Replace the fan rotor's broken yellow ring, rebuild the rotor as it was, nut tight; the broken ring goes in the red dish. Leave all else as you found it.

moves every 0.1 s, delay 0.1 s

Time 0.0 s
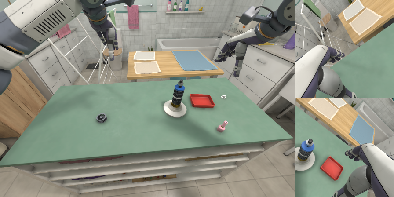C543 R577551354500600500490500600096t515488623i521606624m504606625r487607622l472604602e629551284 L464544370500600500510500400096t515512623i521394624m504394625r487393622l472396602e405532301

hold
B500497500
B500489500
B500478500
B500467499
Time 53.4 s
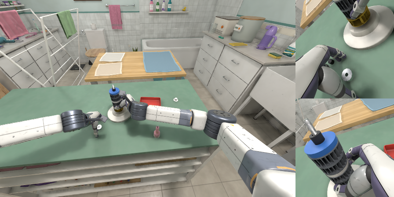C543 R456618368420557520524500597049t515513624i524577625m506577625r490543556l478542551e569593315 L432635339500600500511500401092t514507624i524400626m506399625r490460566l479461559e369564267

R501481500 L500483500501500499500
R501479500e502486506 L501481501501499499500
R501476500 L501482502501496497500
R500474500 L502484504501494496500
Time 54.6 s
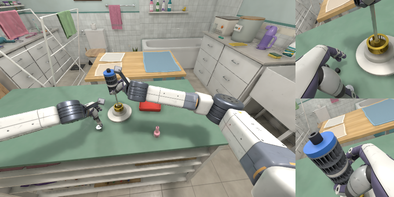C543 R456590368420557520524500597049t515513624i524577625m506577625r490543556l478542551e569578321 L435622346520597512541504409092t514507624i524400626m506399625r490460566l479461560e369563268

R501475500 L503495509504487491500
R502474500 L504495509504487491500
R506476501e504483503 L505496509504488492500
R511477501 L506497509503490493500
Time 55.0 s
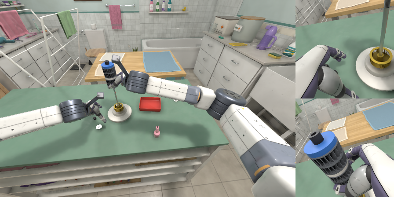C543 R457580368420557520524500597049t515513624i524577625m506577625r490543556l478542551e569573322 L437619350528593522556502417092t514507624i524400626m506399625r490460566l479461560e370564270

R519481501 L507498510503492494500
R525484501500499500500t503523496 L509500510502493495500
R533489502 L511503511501495497500
R539491502e537495490 L513504511
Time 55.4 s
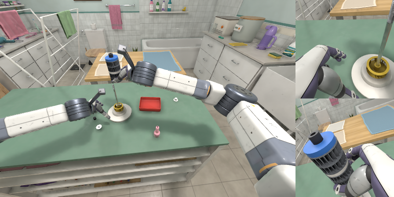C543 R464573368420557520524500597049t516513624i524577625m506577625r490543556l478542551e574569322 L440619354533590528565500424092t514507624i524400626m506399625r490460566l479461560e372566273

R544494502e540495487 L512504510
R547495502e542495484 L510504508
R547496502e541496482 L507503505
R546496502 L504502504
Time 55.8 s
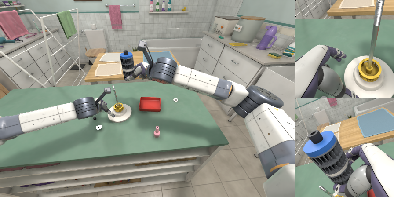C543 R483571369420557519524500597049t516513624i524577625m506577625r490543556l478542551e593567316 L444621358533590528566500425092t514507624i524400626m506399625r490460566l479461560e376568279

R546496502
R548497502
R549496502
R550496502e537492471
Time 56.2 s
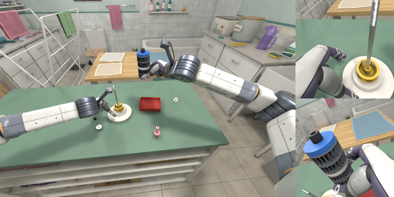C543 R499570370420557520524500597049t516513624i524577625m506577625r490543556l478542551e604566309 L445621359533590529566500425092t514507624i524400626m506399625r490460566l479461560e377568279

R549496502e536491469
R550496503
R549496502
R550497503
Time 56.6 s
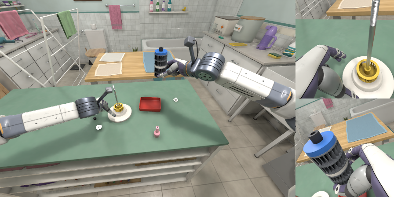C543 R518569371420557519524500597049t516513624i524577625m506577625r490543556l478542551e618564298 L445621359533590529566500424092t514507624i524400626m506399625r490460566l479461560e377569279

R549497502
R549496503
R547496502
R544496502
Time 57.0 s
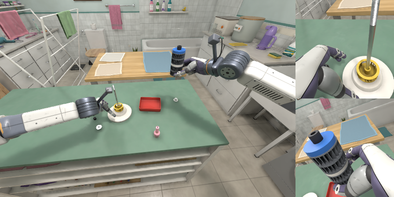C543 R537567373420557519524500597049t516513624i524577625m506577625r490543556l478542551e628562286 L445621359533590529566500425092t514507624i524400626m506399625r490460566l479461560e377569279

R541497502
R537497502t501524496
R531498502
R525498501
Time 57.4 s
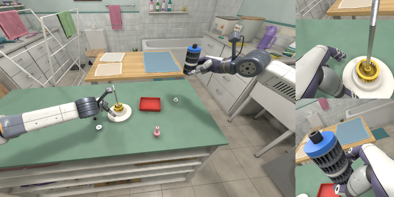C543 R552566373420557519524500597049t516513624i524577625m506577625r490543556l478542551e633560276 L445621359533590529566500425092t514507624i524400626m506399625r490460566l479461560e377569279

R517498501
R511499500
R505499500
R502500500
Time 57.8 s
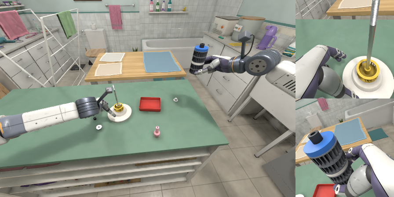C543 R558566374420557519524500597049t516513624i524577625m506577625r490543556l478542551e635559272 L445621359533590529566500425092t514507624i524400626m506399625r490460566l479461560e377569279

hold
hold
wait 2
L501500500
hold
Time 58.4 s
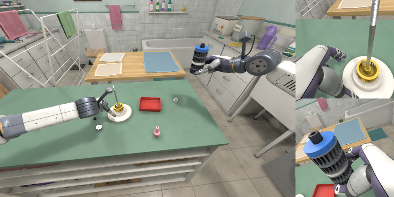C543 R559566374420557519524500597049t516513624i524577625m506577625r490543556l478542551e635559272 L445621359533590529566500425092t514507624i524400626m506399625r490460566l479461560e377569279

hold
hold
L503501502t501496500i500504500m500505500
L506503504
L511505509t500496500
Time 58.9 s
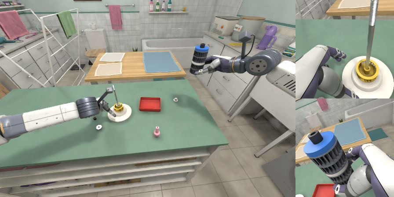C543 R559566374420557519524500597049t516513624i524577625m506577625r490543556l478542551e635559272 L446621359533590529566500424087t515505625i524403626m506402625r490460566l479461560e378569280

L515507513t500496500i500503500m500505500
L518507514t500496500e515503517
Re501497499 L516506513t500496500i500503500m501505500
L513503511t500497500i500503500m501505500
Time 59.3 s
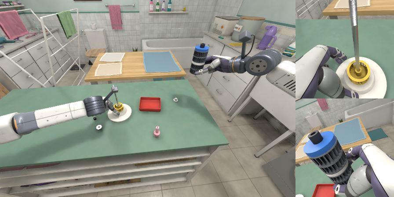C543 R558566374420557519524500597049t516513624i524577625m506577625r490543556l478542551e635559272 L451624364533590529566500425078t515500625i524406626m506407625r490460566l479461560e383570286

L510502509t500497500m500505500
L507500506t500497500i500503500m500505500
Lt500497500m500505500
L501500501t500497500i500503500m500505500
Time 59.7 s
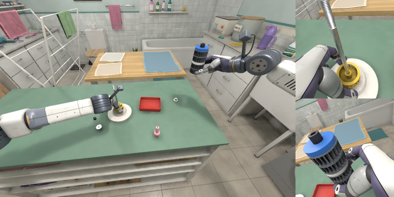C543 R558565374420557519524500597049t516513624i524577625m506577625r490543556l478542551e635558272 L455624367533590528566500425069t515496625i524410626m506413625r490460566l479461560e386571289

L500500500t500497500m500505500
Lt500497500i500503500m500505500
Lt500497500m500505500
Lt500497500i500503500m500505500
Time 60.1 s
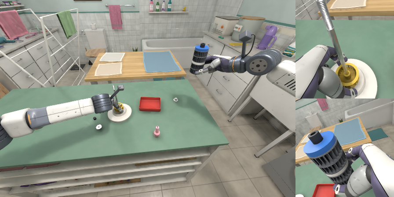C543 R558565374420557519524500597049t516513624i524577625m506577625r490543556l478542551e635558272 L455624367533590529566500425062t515493625i524413626m506420625r490460566l479461560e386571289

Lt500496500i500503500m500505500
Lm500500499
Lt500496500i500503500m500499500
Lt500496500i500504500
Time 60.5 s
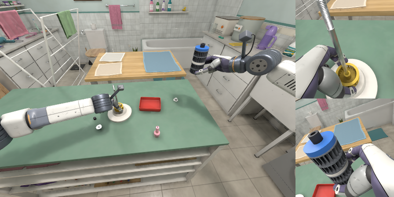C543 R559565374420557519524500597049t516513624i524577625m506577625r490543556l478542551e635558272 L455624367533590529566500425055t515489625i524416626m506421625r490460566l479461560e386571289

Lt500496500
Lt500501500i500504500
Li500505500
hold
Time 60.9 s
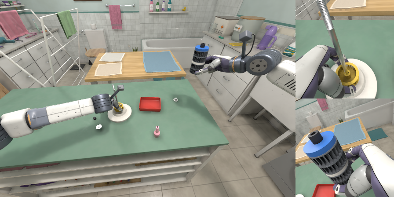C543 R558565374420557519524500597049t516513624i524577625m506577625r490543556l478542551e635558272 L455624367533590529566500425053t515488625i524421626m506420626r490460566l479461560e386571289

Lt500498499i500501499m500502499
Lt500491499i500503499m500504499r500500499l500500499
Lt501486498i499506499m500507498r500500497l500500497
Lt501485498i499507499l501500497
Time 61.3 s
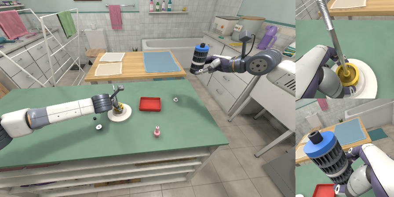C543 R558565374420557519524500597049t516513624i524577625m506577625r490543556l478542551e635558272 L455624367533590529566500425050t515487624i524421625m506421625r490460565l479461559e386571289

Lt501485498i499509499m500508498r500500497
Lr500500497l501499497
hold
Lr500500497
Lr500500497l500500498
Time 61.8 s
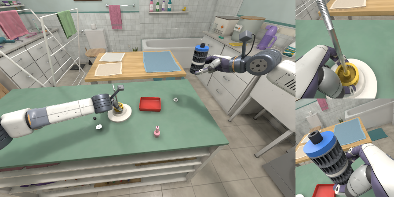C543 R558565374420557519524500597049t516513624i524577625m506577625r490543556l478542551e635558272 L455624367533590529566500425049t515486624i524422625m507422625r490460561l479460555e386571289

hold
L500499500
L500497500r500499498l500499498
L500491500
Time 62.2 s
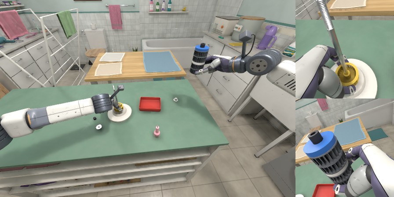C543 R558565374420557519524500597049t516513624i524577625m506577625r490543556l478542551e635558272 L455624367533590529566500425049t515486624i524422625m507422625r490460558l479460553e386571289

L500485500
Rt501523496m500489498 L500478500r499499499l500499499
L500471500e496484500
L500463500
